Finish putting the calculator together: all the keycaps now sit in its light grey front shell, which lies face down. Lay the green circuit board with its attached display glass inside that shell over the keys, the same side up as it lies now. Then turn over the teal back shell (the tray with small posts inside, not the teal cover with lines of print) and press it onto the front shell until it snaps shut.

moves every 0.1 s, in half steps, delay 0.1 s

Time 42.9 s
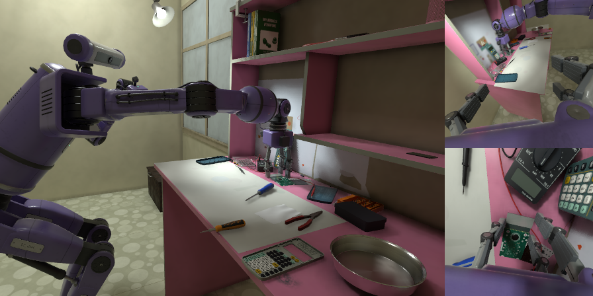C512 R552575500503600502595497531058e482507450 L417519570573536442437505423128e323564618

R502480496516502503500
R502474496522502506500
R501476503523504506500
R498482514520508505500
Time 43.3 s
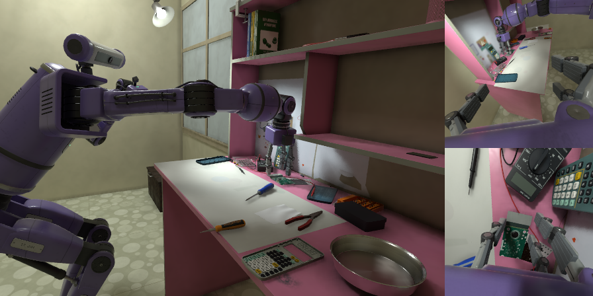C512 R552570500499599515596496529058e482506446 L417519570573536442437505423128e323564618

R495488524514512504500
R493494534506516501500
R491500538502516501500
R494504532498514499500
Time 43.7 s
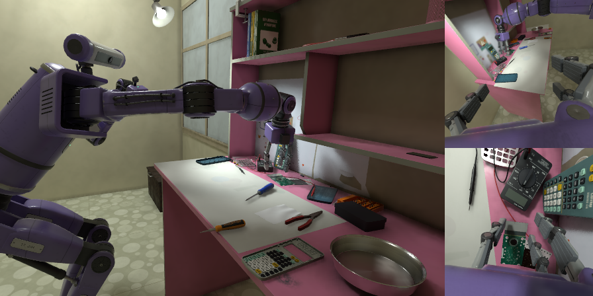C512 R551568506499597523598496519058e482506444 L417519570573536442437505423128e323564618

R496508522496508498500
R497508512496504500500
R498508504496502500500
hold
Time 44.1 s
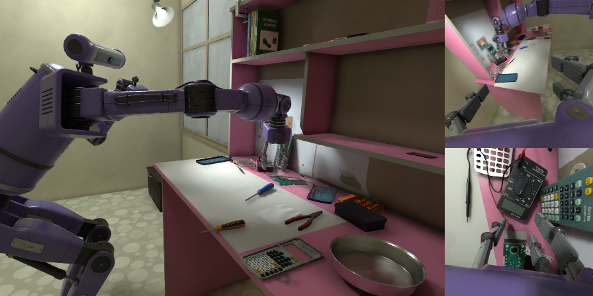C512 R550570510501598521599496513058e482506447 L417519570573536442437505423128e323564618

R500500500
hold
R500500500500500500492
R500500496500498496500
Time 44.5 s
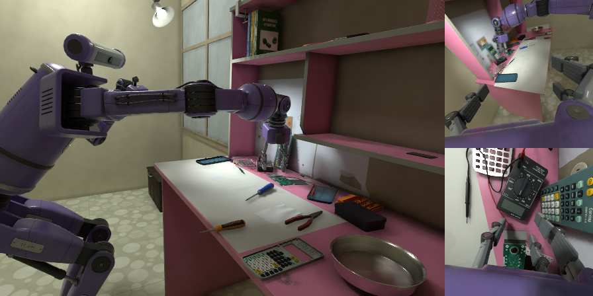C512 R550570510501598520599496513058e482506447 L417519570573536442437505423128e323564618

R499500488498498490500
R499496478495496482500
R497494468492494474500
R496494461490494469500
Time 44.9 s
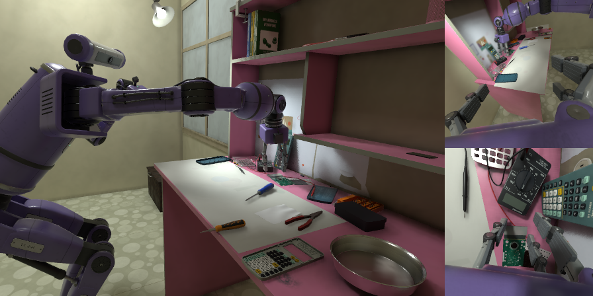C512 R550570507511598517598486516050e481505441 L417519570573536442437505423128e323564618

R497494459491494467500
R501492454494494466500
R508494449497494468500
R518494442501492470500
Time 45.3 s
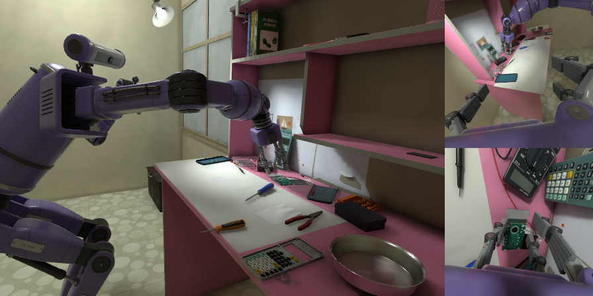C512 R550568497536593512590462522050e476501426 L417519570573536442437505423128e323564618

R527496437505492469500e466488436
R536498437505494476500e470492446
R541498440505496485500
R545504446
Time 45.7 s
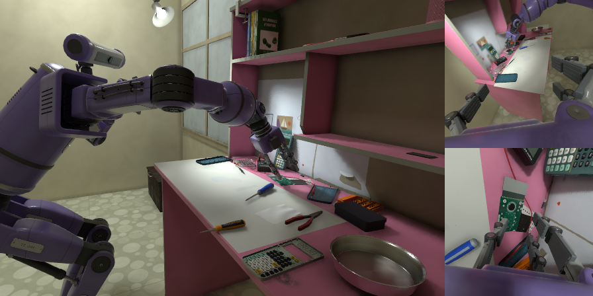C512 R556567485552584516580445525050e469499412 L417519570573536442437505423128e323564618

R545506450501500498500
R536510466
R526512481
R517512497
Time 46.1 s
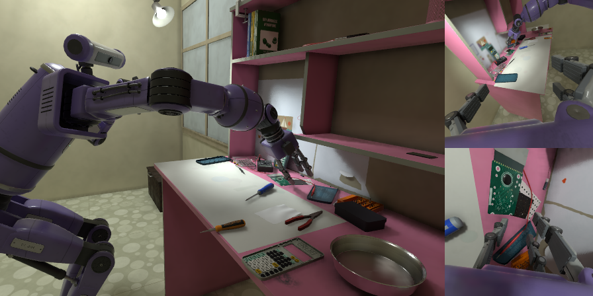C512 R565569474554582518578443525050e468500410 L417519570573536442437505423128e323564618

R508510502
R502508505
R498504508
R497502512500498500500
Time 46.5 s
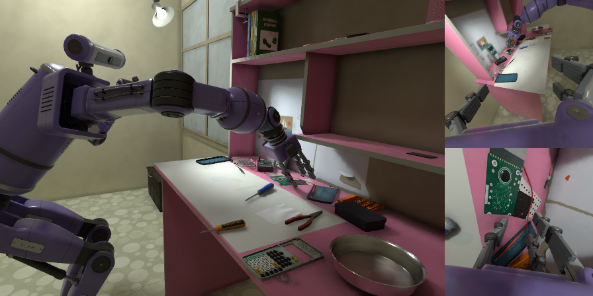C512 R567571474554582518578443525050e469502411 L417519570573536442437505423128e323564618

R495500515500496500500
R495502515
R496502514500498500500
R497500512500498500500
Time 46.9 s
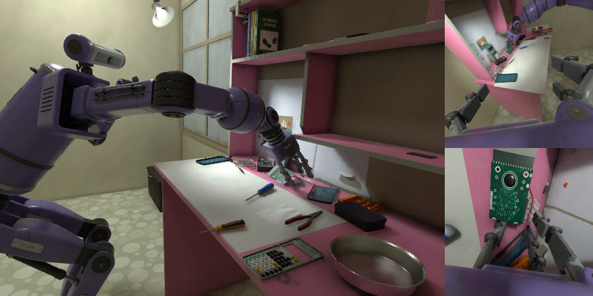C512 R566571477554582519578443526050e470502412 L417519570573536442437505423128e323564618

R498500510500498500500
hold
hold
hold
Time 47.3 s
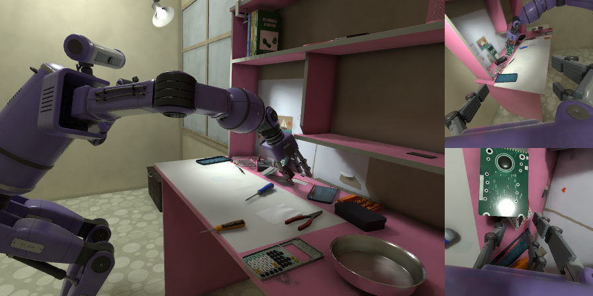C512 R566571479554582519577443528050e470502413 L417519570573536442437505423128e323564618

hold
hold
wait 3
R498500499
R496500498
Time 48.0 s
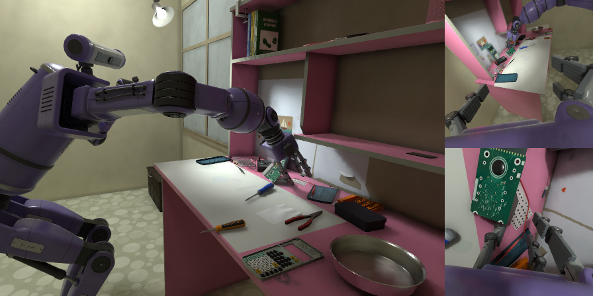C512 R566571479554582519577443527050e470502413 L417519570573536442437505423128e323564618

R495500497
R495500497
R495500497
R494500499
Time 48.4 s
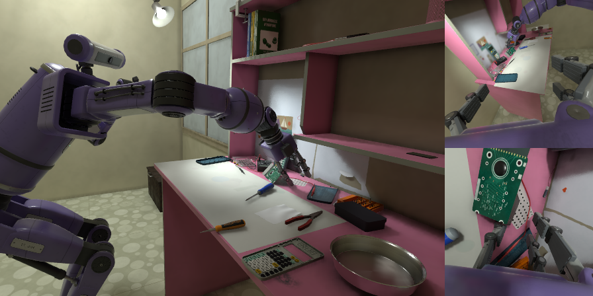C512 R565571478554582519577443527050e470502412 L417519570573536442437505423128e323564618

R492500498
R492500498
R495500497
R495500497
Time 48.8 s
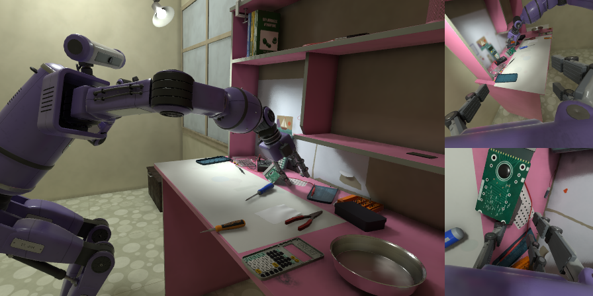C512 R563571478554582519577443527050e469501411 L417519570573536442437505423128e323564618

R495500497
R495500497
R495500496
R497498492
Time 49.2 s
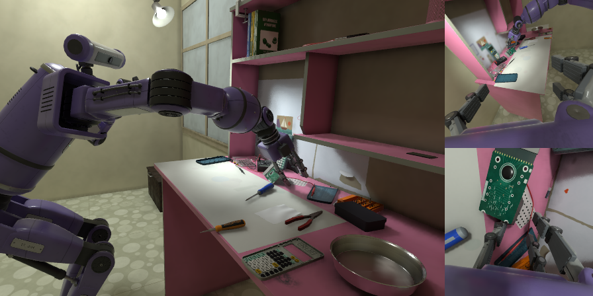C512 R562571478554582519577443527050e468501410 L417519570573536442437505423128e323564618

R499498488
R501498487
R501498487
R502498490
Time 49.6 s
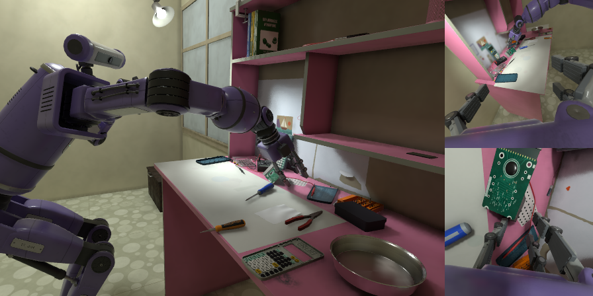C512 R562571475554582519577443528050e467501408 L417519570573536442437505423128e323564618

R501500494
hold
hold
hold
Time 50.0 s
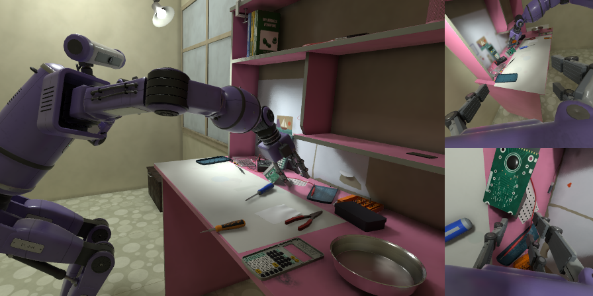C512 R562571474554582519577443527050e467501408 L417519570573536442437505423128e323564618

hold
hold
hold
hold
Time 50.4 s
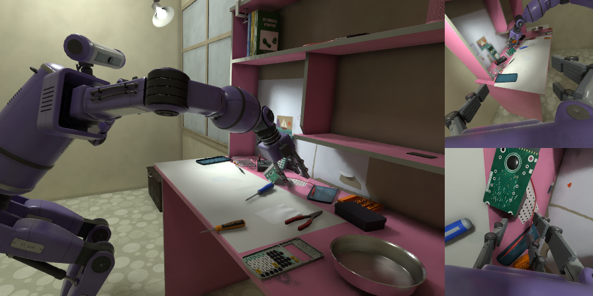C512 R562571474554582519577443527050e467501408 L417519570573536442437505423128e323564618

R495490497
R488478497
R478464494501502503500
R468454494503508508476
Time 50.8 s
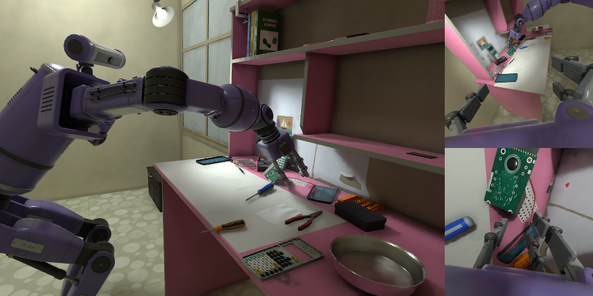C512 R561568473554582519577443527050e466500406 L417519570573536442437505423128e323564618

R454446499509520518500
R445448505516534527500e488476492
R443456509520546533500e497478503
R449466514521554536500
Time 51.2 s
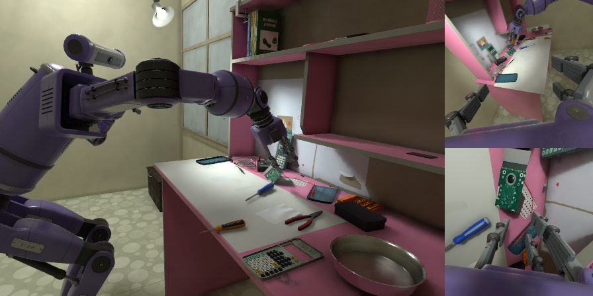C512 R551557473547587518587451511036e462495403 L417519570573536442437505423128e323564618

R463480518519562531500
R475490521515566525500
R481494522514566522500
R485494524514568522500
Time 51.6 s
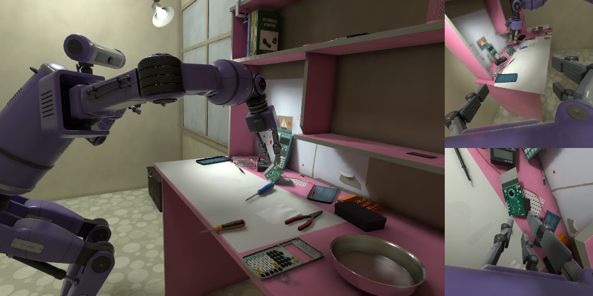C512 R542552477533593513589473464026e464494406 L417519570573536442437505423128e323564618

R485496524512568521500
R485498524512566521500e516490532
R485496522513568519500
R488494521512568517500
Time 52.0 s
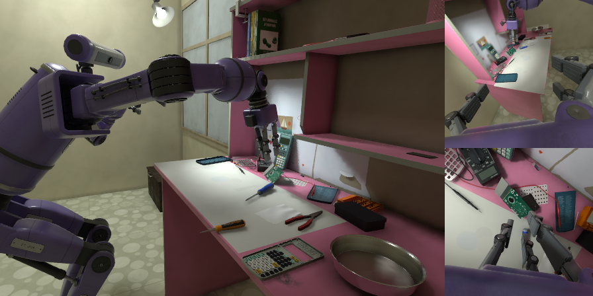C512 R538551482523597508562492422026e469493413 L417519570573536442437505423128e323564618

R491498520508568515500
R498502519506570511500
R504504520501570507500
R508504517499570506500
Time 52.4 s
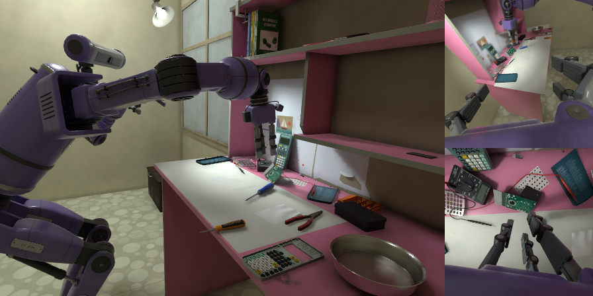C512 R537550486516599505513503401026e472493419 L417519570573536442437505423128e323564618

R509504518499572506500
R509504518498572504500e518494548
R509504518498570504500e514492546
R509504518498570504500
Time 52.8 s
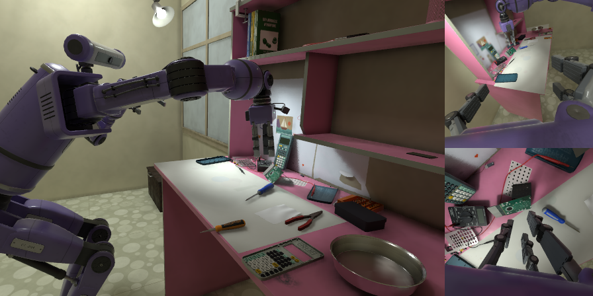C512 R539551490511599497459502409026e476492429 L417519570573536442437505423128e323564618

R516508514497572503500
R522510515496572500500
R527514513495570497500
R531518510495566496500
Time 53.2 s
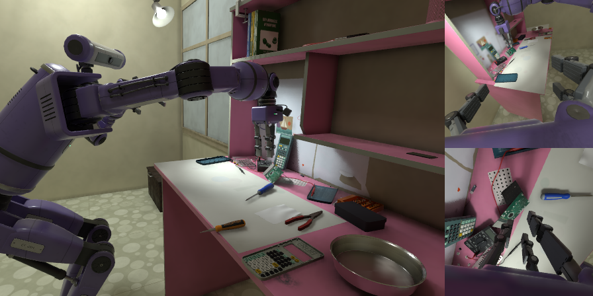C512 R542553494505599490417499444026e479493440 L417519570573536443437505423128e323564618

R530520507495554496500
R526518506495540496500
R518512504497522497500
R513508501
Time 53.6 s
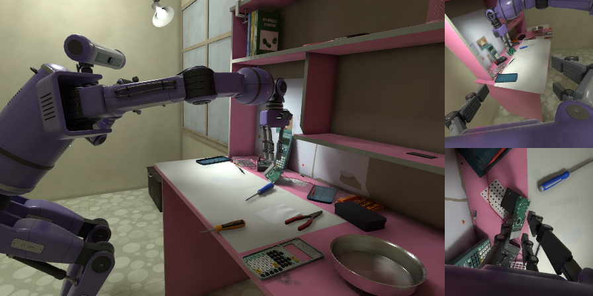C512 R548557495502599485401499484026e481496452 L417519570573536443437505423128e323564618

hold
R502502501500500500500
hold
hold
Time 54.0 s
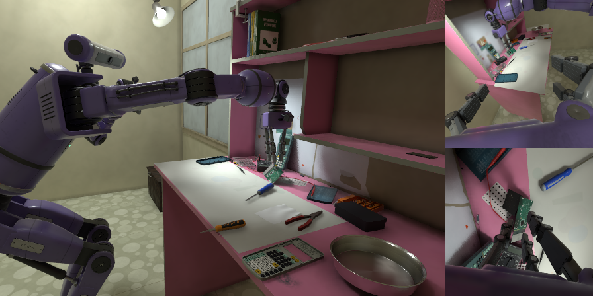C512 R550558496502599485401500487026e481497454 L417519570573536442437505423128e323564618

R500508500
R500518500
R503528499
R503534499
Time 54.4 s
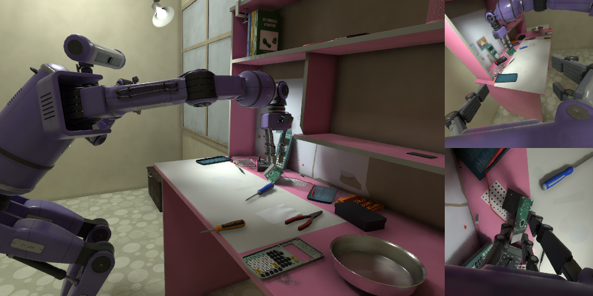C512 R550560496502599485401500487026e482498454 L417519570573536442437505423128e323564618

R499528502
R496520500
R492508498503498499500
R490500498504500500500
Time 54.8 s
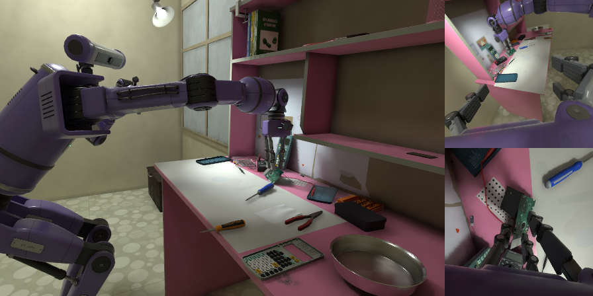C512 R550566496502599484401500487026e482501454 L417519570573536442437505423128e323564618

R488494497506500501500
R488492497508500502500
R488492497510500502500
R488494497510500502500
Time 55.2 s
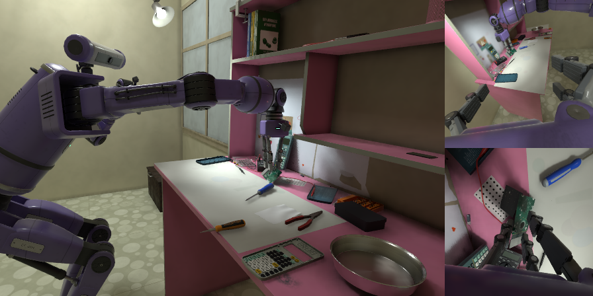C512 R547565495502599489401500486026e481500448 L417519570573536442437505423128e323564618

R486494496508500502500
R486496496508500502500
R488498497508500502500
R488500497508500502500
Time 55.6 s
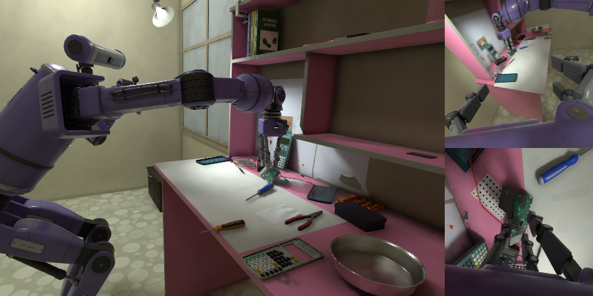C512 R545564494501600496401500486026e480499442 L417519570573536442437505423128e323564618

R490502498
R494502499504500502500
R498502499
hold
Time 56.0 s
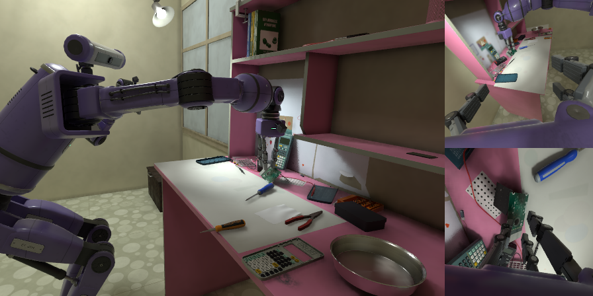C512 R542564494500600500401500486026e480499438 L417519570573536442437505423128e323564618

hold
hold
hold
hold
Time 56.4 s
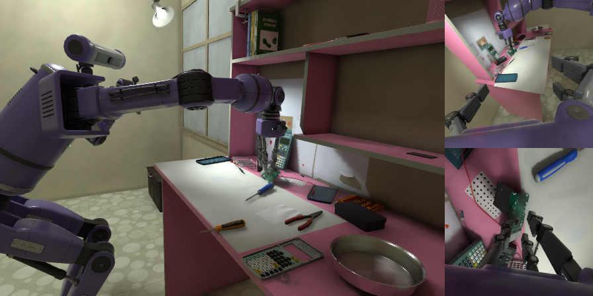C512 R543564494500600500401500486026e480499438 L417519570573536442437505423128e323564618

hold
hold
hold
hold
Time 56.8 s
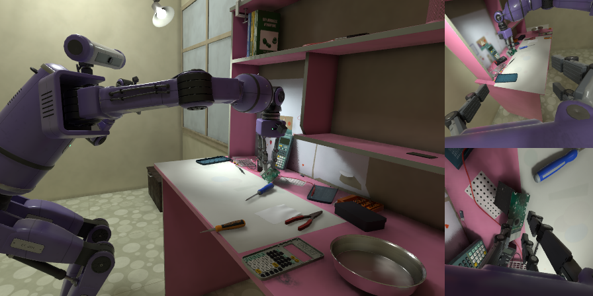C512 R543564494500600500401500486026e480499438 L417519570573536442437505423128e323564618

hold
hold
hold
hold
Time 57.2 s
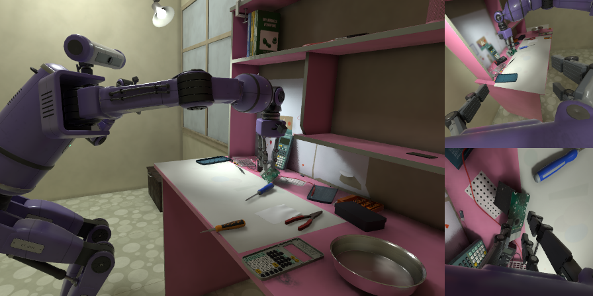C512 R543564494500600500401500486026e480499438 L417519570573536442437505423128e323564618

hold
hold
R500494500500500500508
R500490500
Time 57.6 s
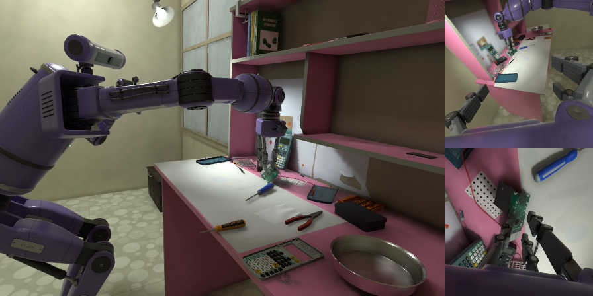C512 R543564494500600500401500486026e480499438 L417519570573536442437505423128e323564618

R506486501496498498500
R513484501494498499500
R518492504494498499500e505492531
R521504503494498499500
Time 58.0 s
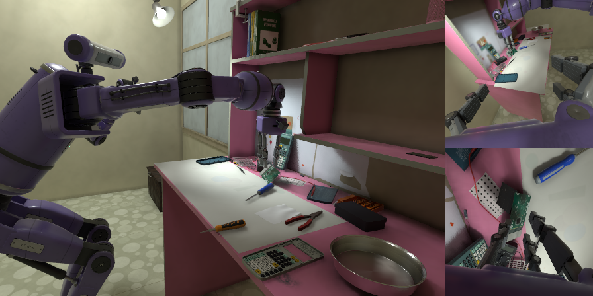C512 R544561494500600498401500485034e480498440 L417519570573536442437505423128e323564618

R514514502
R508520502
R504520500
R500516500
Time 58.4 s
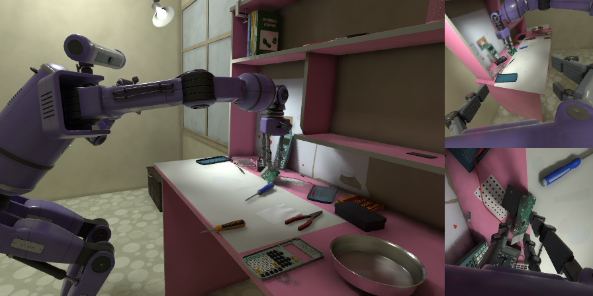C512 R547564494500600495401499485034e481499445 L417519570573536442437505423128e323564618

R499512502
R500508500
R500506500
hold
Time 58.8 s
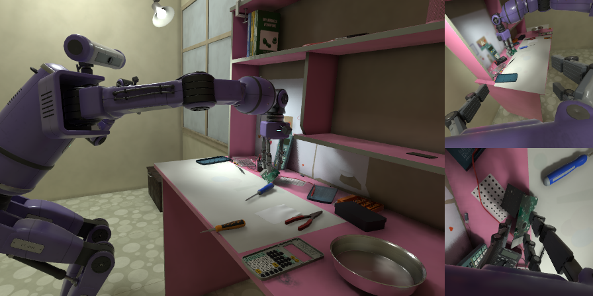C512 R547567495500600495401500484034e481500445 L417519570573536442437505423128e323564618

R500500500
R500500500500500500466
hold
hold
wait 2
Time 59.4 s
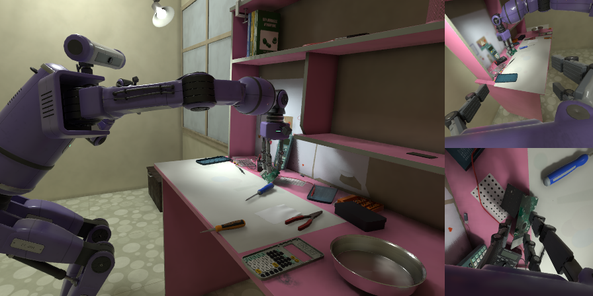C512 R547567495500600495401500484033e481500445 L417519570573536442437505423128e323564618

hold
hold
hold
hold
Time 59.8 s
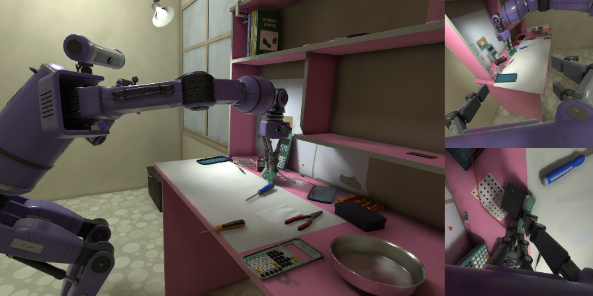C512 R547566495500600495401499484007e481500445 L416518570573536442437505423128e323564618

R504508500499500497500
hold
hold
hold
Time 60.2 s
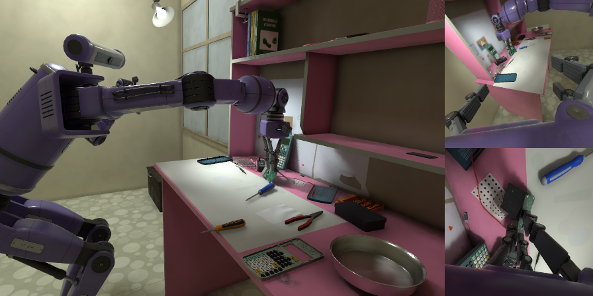C512 R547566495499600495401499484006e481500446 L417519570573536442437505423128e323564618

hold
hold
hold
hold
